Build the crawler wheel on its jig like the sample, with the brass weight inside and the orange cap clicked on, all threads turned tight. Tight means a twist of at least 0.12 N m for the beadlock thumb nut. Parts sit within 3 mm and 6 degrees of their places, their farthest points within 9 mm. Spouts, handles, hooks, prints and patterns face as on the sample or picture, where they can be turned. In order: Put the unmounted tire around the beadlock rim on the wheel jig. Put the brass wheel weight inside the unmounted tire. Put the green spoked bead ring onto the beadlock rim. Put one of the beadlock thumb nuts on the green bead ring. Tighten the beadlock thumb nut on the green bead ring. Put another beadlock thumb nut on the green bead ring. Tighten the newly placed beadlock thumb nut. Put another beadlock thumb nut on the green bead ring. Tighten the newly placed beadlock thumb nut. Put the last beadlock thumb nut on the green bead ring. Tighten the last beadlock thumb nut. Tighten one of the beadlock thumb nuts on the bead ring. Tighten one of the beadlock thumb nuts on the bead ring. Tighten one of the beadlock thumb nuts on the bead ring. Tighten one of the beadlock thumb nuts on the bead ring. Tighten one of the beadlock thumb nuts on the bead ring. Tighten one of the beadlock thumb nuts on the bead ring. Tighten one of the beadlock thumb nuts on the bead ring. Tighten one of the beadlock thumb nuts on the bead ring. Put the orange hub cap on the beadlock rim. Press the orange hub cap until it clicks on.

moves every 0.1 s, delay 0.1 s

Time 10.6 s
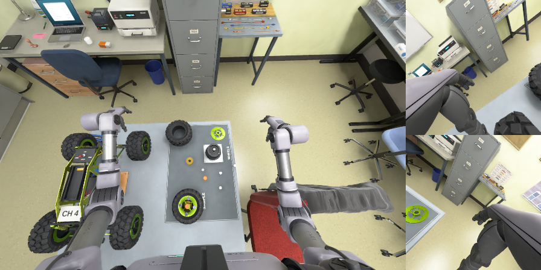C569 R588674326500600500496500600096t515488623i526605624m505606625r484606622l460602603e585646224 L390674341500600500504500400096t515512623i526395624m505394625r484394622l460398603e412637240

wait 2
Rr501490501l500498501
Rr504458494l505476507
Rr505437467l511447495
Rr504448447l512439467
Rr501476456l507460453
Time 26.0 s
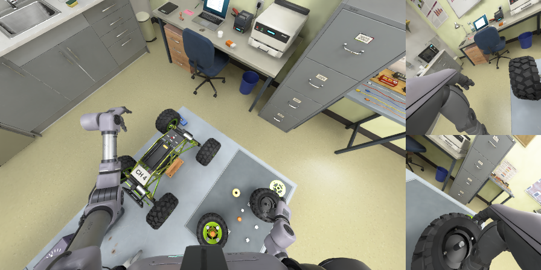C569 R599725223500600500571500571096t515488623i526605624m505606625r489540566l473538560e579626142 L390681339500600500503500400096t515512623i526395624m505394625r484394622l460398603e412644238

R501514500
R500512500
R500511500
R500509500
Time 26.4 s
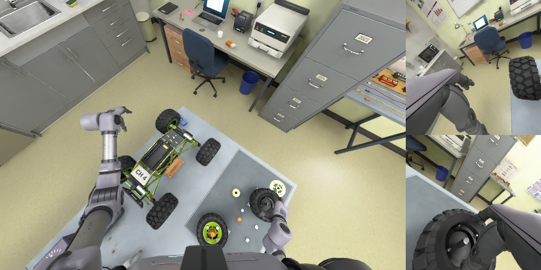C569 R599731223500600500571500571096t515488623i526605624m505606625r489540566l473538560e577630145 L390681339500600500503500400096t515512623i526395624m505394625r484394622l460398603e412644238

R500507500
Rm500501500
R500502500
R500501500
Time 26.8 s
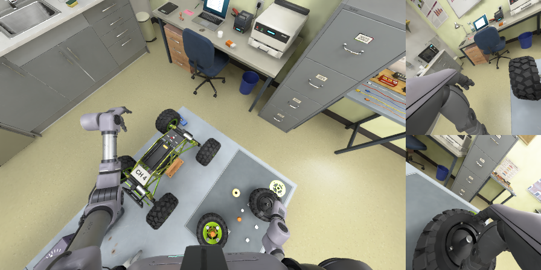C569 R599734223500600500571500571096t515488623i526605624m505606625r489540566l473538560e577631146 L390681339500600500503500400096t515512623i526395624m505394625r484394622l460398603e412644238

Rm500501500
Rm500502500
R500502500
R500504500
R500507500
R500508500m500502500
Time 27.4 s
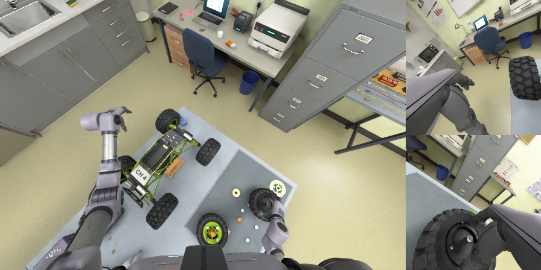C569 R599735223500600500571500571096t515488623i526605624m505606625r489540566l473538560e577631147 L390681339500600500503500400096t515512623i526395624m505394625r484394622l460398603e412644238

R500507499t500499500
hold
hold
Rm500505500
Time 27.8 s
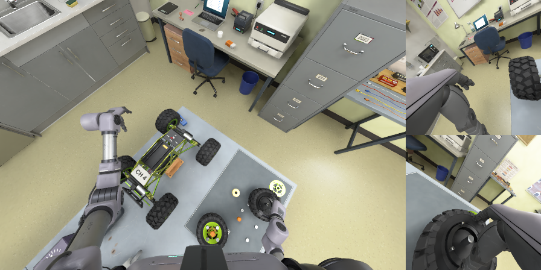C569 R599735223501600501571499571096t515488623i526605625m505604625r489540566l473538560e576632147 L390681339500600500503500400096t515512623i526395624m505394625r484394622l460398603e412644238

hold
R500507499i500501499m500506500
R500509499t501498499
R499510499i500502499m500507500
R499511499t501499500
R499511499i500504499m500509500
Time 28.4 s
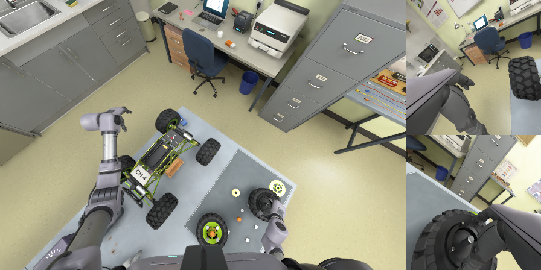C569 R599735224502600501571498571096t514487622i526602625m505603625r489540566l473538560e576632147 L390681339500600500503500400096t515512623i526395624m505394625r484394622l460398603e412644238

Rm500510500
Rt502501500i501505498m500511500
R499512499i501505498m500512499
Ri501505498
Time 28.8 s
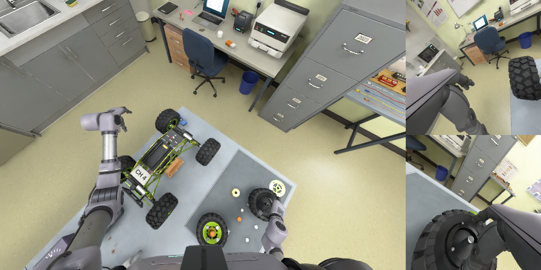C569 R599735224501600501571499571096t514487623i526603625m505603626r489540566l473538560e576632147 L390681339500600500503500400096t515512623i526395624m505394625r484394622l460398603e411644238

R499510499i501505498m500512499
R499505499t502498500m500512499
R499494500499496502500t501509501i499494501m500499500
R500479500499489502500t500512501i499489502m500493500
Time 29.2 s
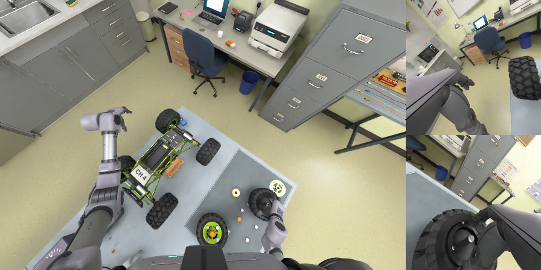C569 R598735223501600501571499571096t515491624i526607624m505605626r489540566l473538560e576631146 L390681339500600500503500400096t515512623i526395624m505394625r484394622l460398603e412644238

R496466503499480501500t499514501i499485502m500487500
R486464505499472501500t499512500i499487500m500489500
R475474509500470501500t500505500i499490500m500491500
R470488512500474500500t500504500i500497500m500491500
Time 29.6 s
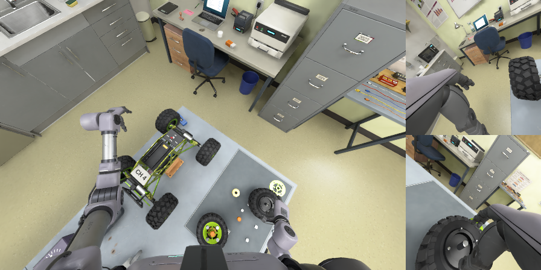C569 R595723225500600499546501589071t515506625i524589625m505594626r489540566l473538560e583622141 L390681339500600500503500400096t515512623i526395624m505394625r484394622l460398603e411644238

R467497513500476500500i500497500m500495500
R466500514500477500500m500495500
R466501514500477500500t500513499i500494500m500495499r500500499l500500499
R465503514500477500500t500499500i500499500m500499500r500500501l500500499
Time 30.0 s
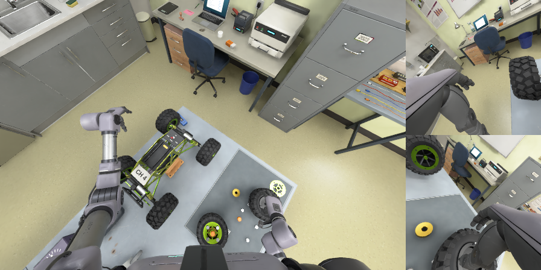C569 R582721230500600500515500599063t515508625i524585625m505587626r489540566l473538560e572627141 L390681339500600500503500400096t515512623i526395624m505394625r484394622l460398603e412644238

R462505514500475500500t500498500i500501500m500499500l500499500
R456508516500470500500m500501500r500500501l500500501
R456513517500467501500
R464525515500464501500
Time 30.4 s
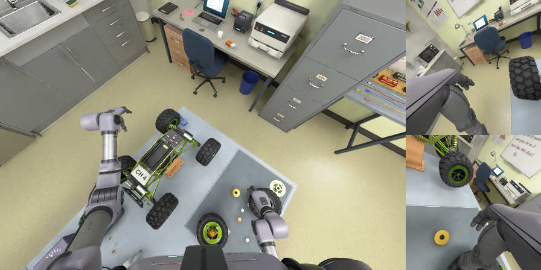C569 R565723236501600500478500597061t515509625i524585625m505585625r489540567l473537560e562634146 L390681339500600500503500400096t515512623i526395624m505394625r484394622l460398603e412644238

R476538509499463501500
R489549503499465500500
R497549500499469500500
R501539499500477500500
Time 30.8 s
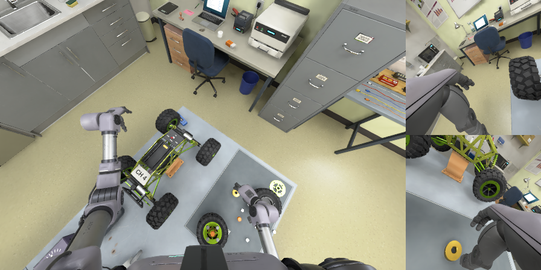C569 R556739240500600500434500575062t515508625i524585625m505585625r489540567l473538560e567645160 L390681339500600500503500400096t515512623i526395624m505394625r484394622l460398603e412644238

R503525499500485501500
R502512499499493501500
hold
hold
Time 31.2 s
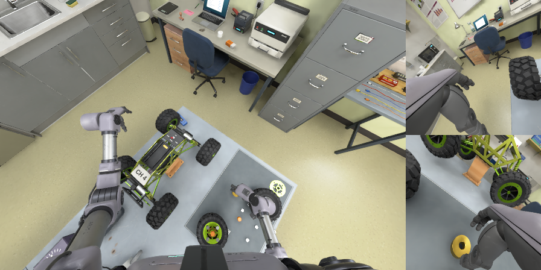C569 R556748240499600500422500562062t515508625i524585625m505585625r489540567l473538560e570648166 L390681339500600500503500400096t515512623i526395624m505394625r484394622l460398603e412644238

hold
hold
R500507500
R500515500500500499500
R500522500
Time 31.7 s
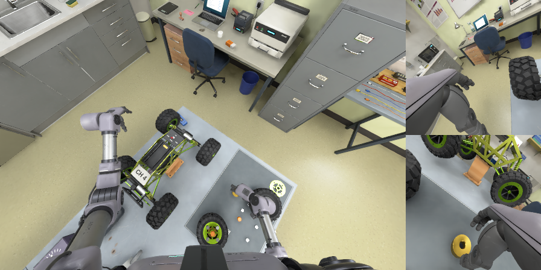C569 R557750240500600500422500562062t515508625i524585625m505585625r489540567l473538560e569649168 L390681339500600500503500400096t515512623i526395624m505394625r484394622l460398603e412644238

R499524500t500502500i500498500m500498500
R500520500t500505500i500495500m500495500
R500514500
Rt500505500i500495500m500495500
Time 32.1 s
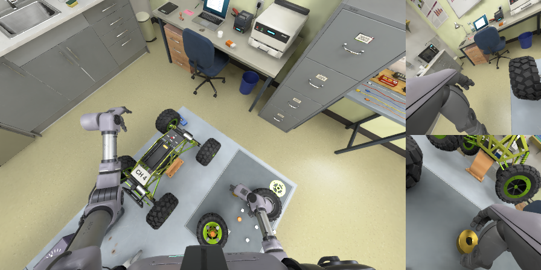C569 R556758240500600500422500562056t515511625i524582625m505582625r489540567l473538560e568651173 L390681339500600500503500400096t515512623i526395624m505394625r484394622l460398603e412644238

Rt500504500i500495500m500495500
R500500500t500504500i500495500m500495500
Rt500499500i500495500m500495500
Ri500499500m500499500
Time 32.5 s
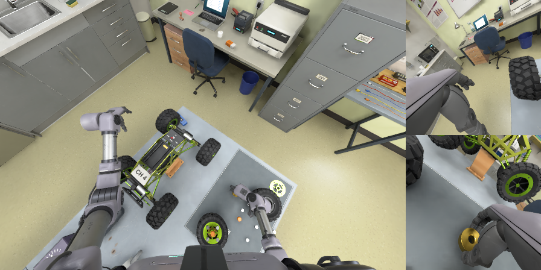C569 R557759240500600500422500562047t515514625i523577625m505577625r489540567l473538560e568651173 L390681339500600500503500400096t515512623i526395624m505394625r484394622l460398603e412644238

Rt501518497i499492499m500493498r500500498l500500498
R500500500t503537490i499485496m500486495r500500497
Rt505549482i498477494m500479492r500500497l500500497
Rt505546482r500500497
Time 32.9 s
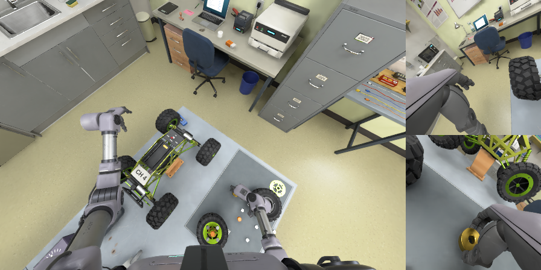C569 R557759240500600500422500562043t515517624i523575625m505576625r489540564l473538558e568651173 L390681339500600500503500400096t515512623i526395624m505394625r484394622l460398603e412644238

Rt505547481i498475493m500476491r500500497l500500498
R500499500r500500497l500500498
R500496500r500500497l500500498
R501490500
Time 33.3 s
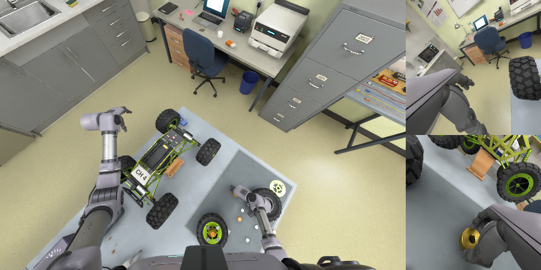C569 R556759240500600500422500562042t514518624i523575625m505576625r489540561l473538556e568651173 L390681339500600500503500400096t515512623i526395624m505394625r484394622l460398603e412644238

R504478499r500501497l500500498
R508467497500499500500
R512458495
R516454494t507546481r500501498l500501498
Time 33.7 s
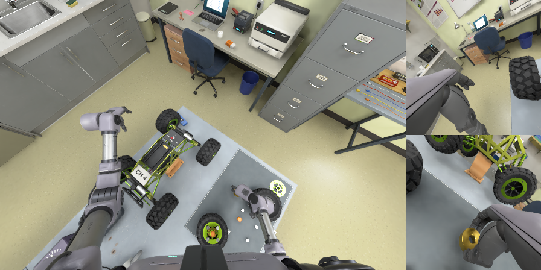C569 R559749239500600500421500562042t514518624i523575625m505576625r488541558l473538554e572646165 L390681339500600500503500400096t515512623i526395624m505394625r484394622l460398603e412644238

R521455492
R527460490
R534469487
R540478484r500501500l500501499
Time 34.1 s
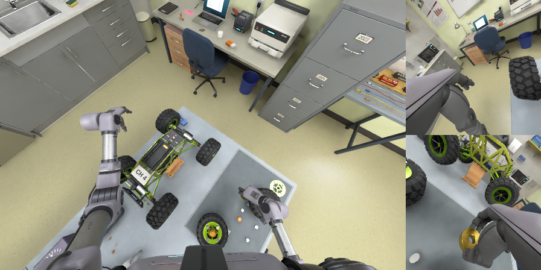C569 R568732235500600500421500562042t515518624i523575625m505576625r488542556l473539552e589635156 L390681339500600500503500400096t515512623i526395624m505394625r484394622l460398603e412644238

R545487483500499500500
R547493483
R546497483
R543500483
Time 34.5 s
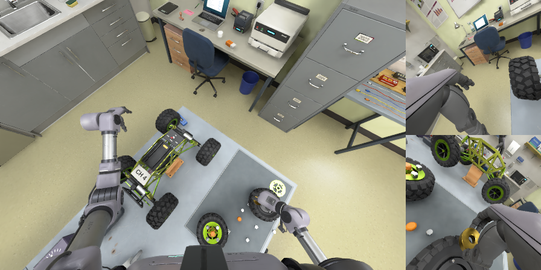C569 R586727228500600500421500561042t515518624i523575625m505576625r488543556l472539551e612619160 L390681339500600500503500400096t515512623i526395624m505394625r484394622l460398603e412644238

R533502487
R522502492
R509501496
hold
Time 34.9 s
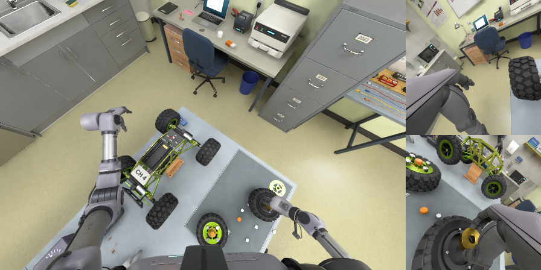C569 R598728224500600500421500561042t515518624i523575625m505576625r488543556l472539551e620612165 L390681339500600500503500400096t515512623i526395624m505394625r484394622l460398603e411644238

R500500500
hold
hold
R500503500
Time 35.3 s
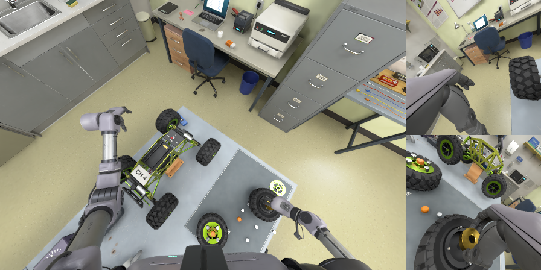C569 R598728223500600500421500561042t515518624i523575625m505576625r488543556l472539551e620612165 L390681339500600500503500400096t515512623i526395624m505394625r484394622l460398603e412644238

R500508500
R500515499
R500519499
R500517500
